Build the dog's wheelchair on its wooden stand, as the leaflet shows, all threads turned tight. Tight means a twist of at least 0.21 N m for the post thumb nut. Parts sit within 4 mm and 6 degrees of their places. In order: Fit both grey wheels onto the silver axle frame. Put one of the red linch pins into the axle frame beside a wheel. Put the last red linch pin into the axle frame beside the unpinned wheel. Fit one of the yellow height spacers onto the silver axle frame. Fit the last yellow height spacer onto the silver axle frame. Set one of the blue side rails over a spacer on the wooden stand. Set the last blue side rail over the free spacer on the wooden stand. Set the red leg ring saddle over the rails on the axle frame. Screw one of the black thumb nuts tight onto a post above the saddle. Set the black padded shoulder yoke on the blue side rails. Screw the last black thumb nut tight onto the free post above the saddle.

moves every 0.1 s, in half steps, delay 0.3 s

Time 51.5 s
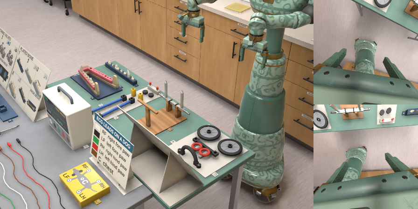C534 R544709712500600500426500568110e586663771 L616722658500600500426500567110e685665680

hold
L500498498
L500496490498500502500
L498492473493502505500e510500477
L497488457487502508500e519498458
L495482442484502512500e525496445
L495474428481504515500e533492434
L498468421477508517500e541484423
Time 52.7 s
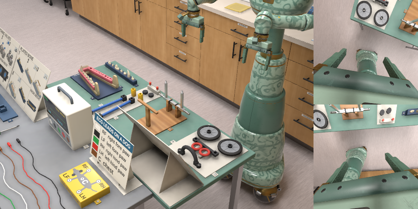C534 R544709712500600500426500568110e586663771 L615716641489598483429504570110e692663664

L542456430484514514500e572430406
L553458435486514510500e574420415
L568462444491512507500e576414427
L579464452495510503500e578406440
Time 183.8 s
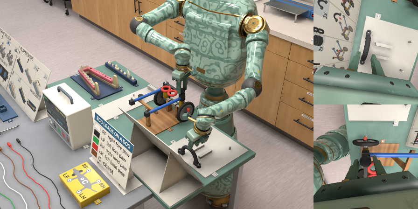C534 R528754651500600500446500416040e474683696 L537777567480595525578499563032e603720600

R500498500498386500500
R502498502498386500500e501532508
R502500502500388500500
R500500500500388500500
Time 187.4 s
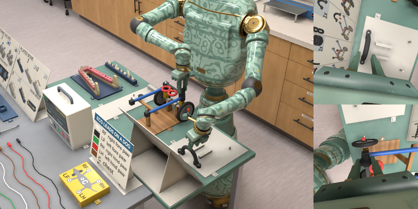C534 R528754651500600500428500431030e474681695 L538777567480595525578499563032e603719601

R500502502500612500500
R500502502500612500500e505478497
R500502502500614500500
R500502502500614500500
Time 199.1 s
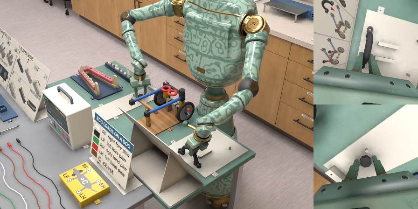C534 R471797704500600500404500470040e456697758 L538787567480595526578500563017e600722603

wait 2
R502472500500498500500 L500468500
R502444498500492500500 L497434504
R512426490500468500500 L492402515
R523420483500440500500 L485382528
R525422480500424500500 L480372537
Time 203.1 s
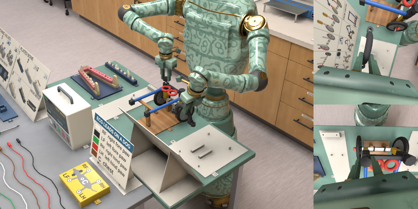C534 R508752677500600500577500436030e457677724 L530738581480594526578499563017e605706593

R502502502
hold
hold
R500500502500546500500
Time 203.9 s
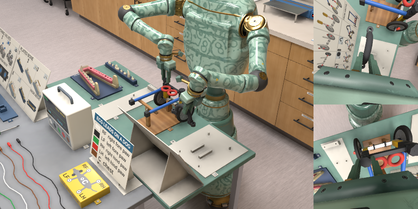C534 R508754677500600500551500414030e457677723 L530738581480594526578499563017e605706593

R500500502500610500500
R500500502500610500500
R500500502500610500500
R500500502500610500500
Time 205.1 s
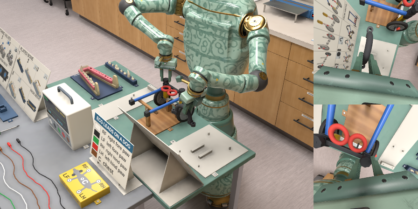C534 R508754677500600500406500535030e459666719 L530738581480594526578499563017e605706593

R500500502500602500500
R502500502500564500500
R502500502500524500500
hold
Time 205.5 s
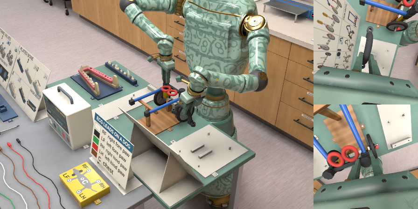C534 R508754677500600500463500593030e461662717 L530738581480594526578499563017e605706593

hold
R502500502500500500510
hold
R500500502
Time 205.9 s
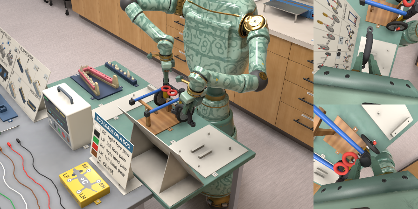C534 R508754677500600500491500600030e461660716 L530738581480594526578499563017e605706593

hold
R500500500500492500500
R500500500500452500500
R502500500500410500500
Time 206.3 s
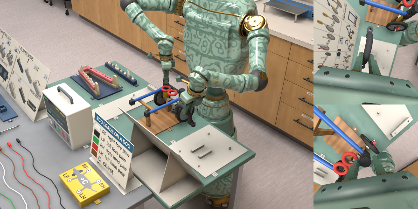C534 R508754677500600500491500600040e461660716 L530738581480594526578499563017e605706593

R502500500500392500500
R500498502500388500500
R500498502500386500500
R502500500500386500500e493522509
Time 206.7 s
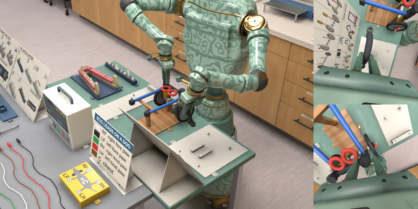C534 R508754677500600500458500591040e461662717 L530738581480594526578499563017e605706593

R502500500500388500500
R500500500500388500500
R500500500500386500500
R500498500500386500500
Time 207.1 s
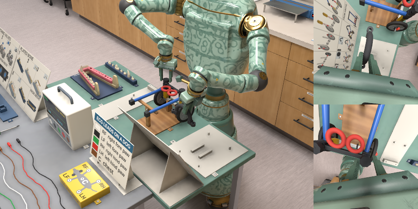C534 R508754677500600500404500529040e459666718 L530738581480595526578499563017e605706593

R500498500500386500500
R502500500500388500500
R502500502500388500500
R500500502498388500500
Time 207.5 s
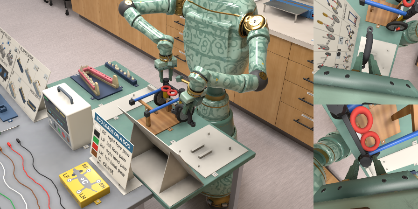C534 R508754677500600500415501447040e458669720 L530738581480594526578499563017e605706593

R500500500498386500500
R500500500500386500500e497522508
R500498500500388502500
R502500502500388500500
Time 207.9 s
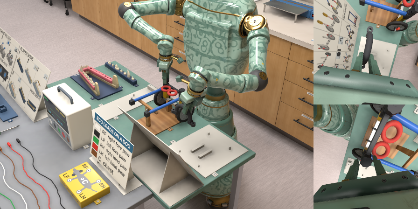C534 R508754677500600500483500401040e458673722 L530738581480594526578499563017e605706593

R502500502500386500500
R500500500500386500500
R500498500498388500500
R502498500500388500500
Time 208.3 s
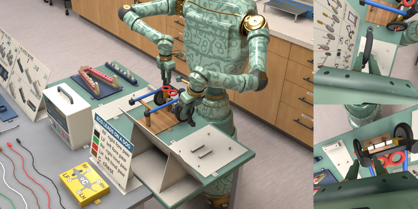C534 R508754677500600500562500422040e457677723 L530738581480594526578499563017e605706593

R500498500500386500500
R502500500500388500500
R500500502500388500500
R500500502500396500500
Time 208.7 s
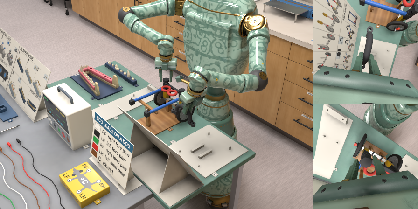C534 R508754677500600500599500485040e457680724 L530738581480594526578499563017e605706593

R500500500500434500500
R502500500498476500460
hold
R502498502500500500500
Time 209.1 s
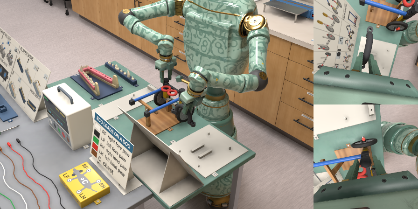C534 R508754677500600501572500570040e457684725 L530738581480594526578499563017e605706593

hold
R502498502500508500500
R502500502500548500500
R500500502500590500500
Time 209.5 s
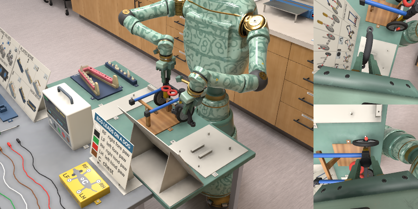C534 R508754677500600500564500577030e457684725 L530738581480594526578499563017e605706593

R500500502500610500500
R500500502500614500500
R502500502500614500500
R502500502500614500500
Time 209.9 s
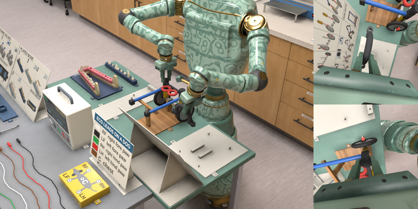C534 R508754677500600500586500551030e457683725 L530738581480594526578499563017e605706593

R500500502500614500500
R500500502500614500500
R500500502500614500500
R500500502500614500500
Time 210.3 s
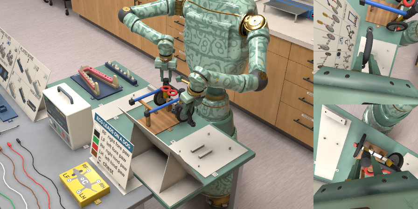C534 R508754677500600500595500469030e457679724 L530738581480594526578499563017e605706593

R500500502500614500500
R500500502502614500500
R500500502500614500500
R500500502500614500500
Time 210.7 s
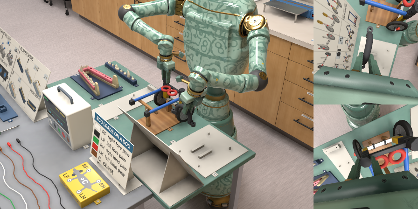C534 R508754677500600500539500408030e457676723 L530738581480594526578499563017e605706593

R500500502500614500500
R500500502500614500500
R500500502500614500500
R500500502500614500500
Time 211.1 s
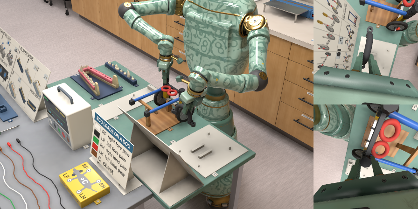C534 R508754677500600500457500410030e458672721 L530738581480594526578499563017e605706593

R500500502500614500500
R500500502500614500500
R500500502500614500500
R500500502500614500500
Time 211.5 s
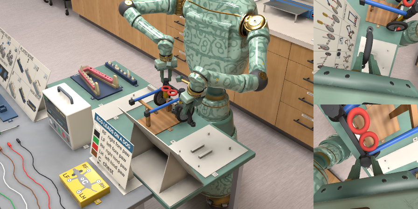C534 R508754677500600500404500473030e459668720 L530738581480594526578499563017e605706593

R500500502500614500500
R500500502500616500500
R502500502500614500500
R500500502500606500500
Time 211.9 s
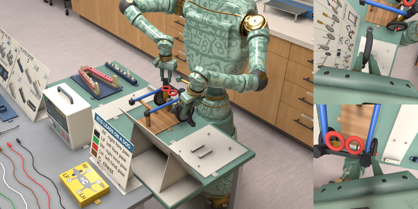C534 R508754677500600500416500555030e460665718 L530738581480594526578499563017e605706593

R500500502500566500500
R500500502500524500500
R500500502500504500500
hold
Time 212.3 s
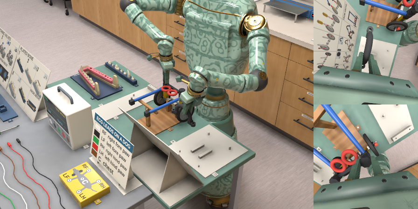C534 R508754677500600500475500597030e461661716 L530738581480594526578499563017e605706593

R502500502500500500510
hold
hold
R500498500
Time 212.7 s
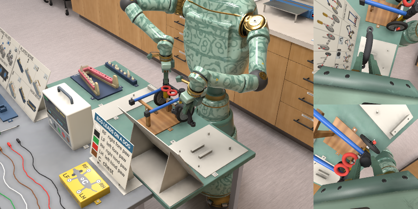C534 R508754677500600500495500600030e461661716 L530738581480594526578499563017e605706593

R500498500500492500500
R500498500500454500500
R500500502500412500500
R500500502500392500500
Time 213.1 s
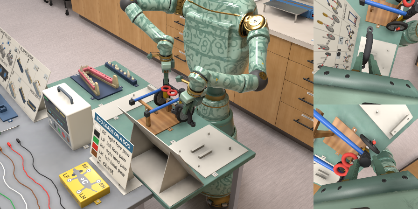C534 R508754677500600500494500600040e461661716 L530738581480594526578499563017e605706593

R502500500500386500500
R502500500500386500500e493524509
R502500500500386500500
R500498500500388500500
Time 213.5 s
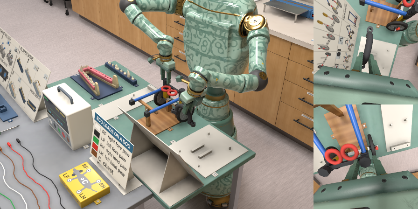C534 R508754677500600500444500583040e460663717 L530738581480594526578499563017e605706593

R500498500500388500500
R500500500500388500500
R502500500498388500500
R500500500498386500500
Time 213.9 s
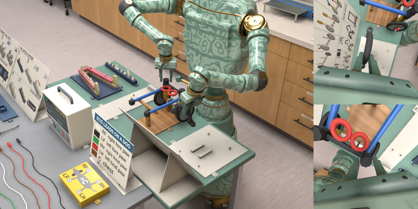C534 R508754677500600500400500502040e459667719 L530738581480595526578499563017e605706593

R500500502500386500500
R500498502500386502500
R502498500500388502500
R502500500500388500500
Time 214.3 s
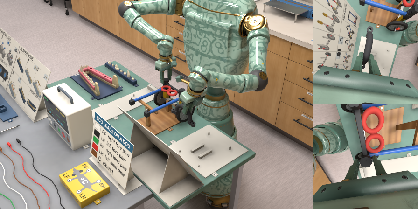C534 R508754677501600500425500434040e458671720 L530738581480594526578499563017e605706593

R500500500500388500500
R500500500500386500500
R502500500500386500500e497522508
R500498502500388500500
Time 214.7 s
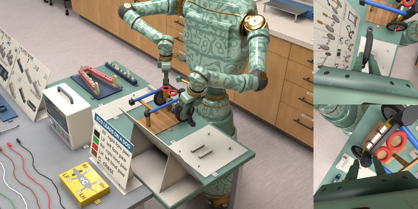C534 R508754677500600500510500400040e458674721 L530738581480594526578499563017e605706593

R500498502500388500500
R502500500500388500500
R502500500500386500500
R500500500500386500500
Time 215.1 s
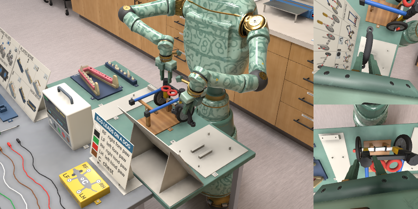C534 R508754677500600500581500441040e457678723 L530738581480594526578499563017e605706593

R500500502500388500500
R500500502500388500500
R502498500500394498500
R502498500500434500500
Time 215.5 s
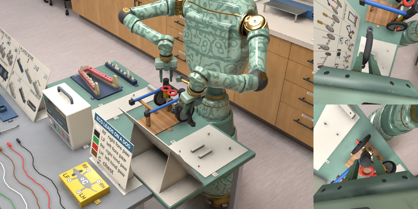C534 R508755677500600501598500522040e457681724 L530738581480594526578499563017e605706593

R500500500498476500460
hold
hold
hold
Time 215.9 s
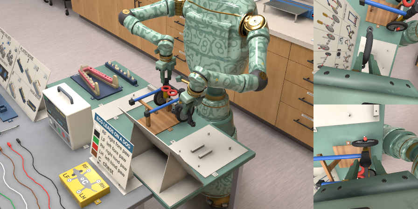C534 R508754677500600500568500573040e457684725 L530738581480595526578499563017e605706593

R502498502500508500500
R502498502500548500500
R502498502500590500500
R502498502500610500500
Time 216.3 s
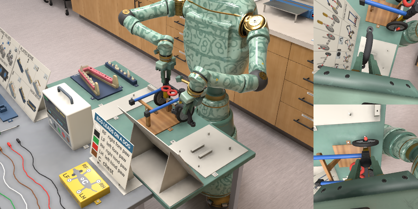C534 R508754677500600500567500574030e457684725 L530738581480594526578499563017e605706593

R502500502500612500500
R502500502500614500500
R500500502500614500500
R500500502500612500500
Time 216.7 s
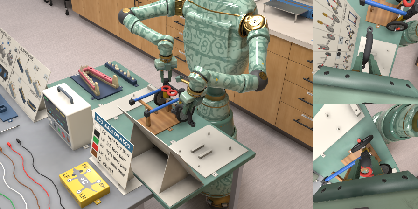C534 R508755677500600500598500518030e457682725 L530738581480595526578499563017e605706593

R500500502500614500500
R500500502500614500500
R500500502500612500500
R500500502500612500500
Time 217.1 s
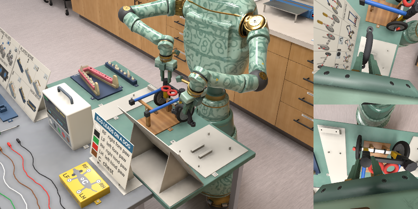C534 R508755677500600500578500438030e457678723 L530738581480594526578499563017e605706593

R500500502500614500500
R500500502500614500500
R500500502500614500500
R500500502500614500500
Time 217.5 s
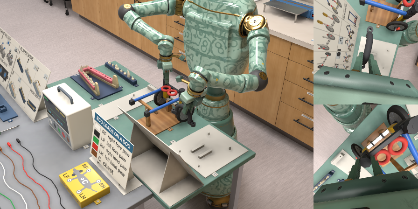C534 R508755677500600500506500400030e457675722 L530738581480594526578499563017e605706593

R500500502500614500500
R500500502500614500500
R500500502500614500500
R500500502500612500500
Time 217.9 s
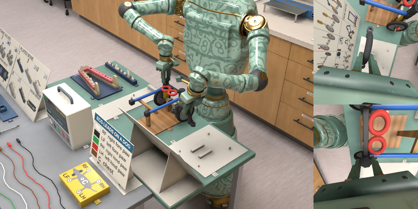C534 R508755677500600500429500430030e458671721 L530738581480594526578499563017e605706593

R500500502500612500500
R500500502500614500500
R500500502500614500500
R502500502500614500500
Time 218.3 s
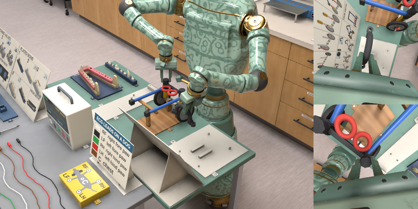C534 R508755677500600500400500507030e459668719 L530738581480594526578499563017e605706593

R502500502500614500500
R500500502500614500500
R500500502500604500500
R502500502500566500500
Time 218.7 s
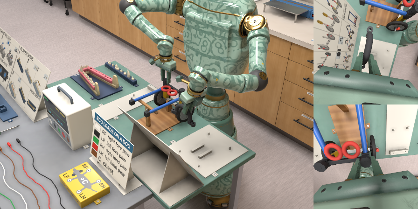C534 R508755677500600500440500580030e460664718 L530738581480594526578499563017e605706593

hold
R500500502500504500500
hold
R502500502500500500510
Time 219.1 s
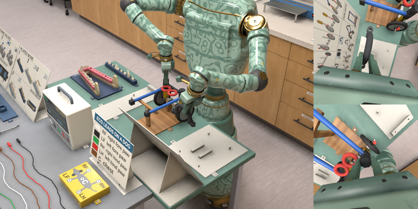C534 R508755677500600500495500600030e461661716 L530738581480594526578499563017e605706593

hold
R500498502
hold
R500498500500492500500
